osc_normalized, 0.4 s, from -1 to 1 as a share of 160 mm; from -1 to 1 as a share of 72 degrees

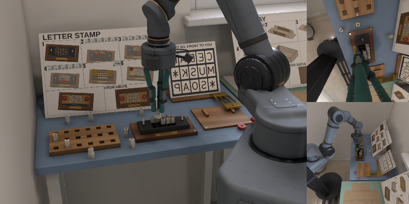R 469 -200 104, 1 1 -100, 95 -32 0, 14. Base. Camera -56 813 658, 43 -80 -43, -89 -46 -2

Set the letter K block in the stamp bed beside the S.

[0.077, -0.144, -0.125, -0.002, -0.005, 0.309, 1.00, 0.000, 0.000, 0.000]
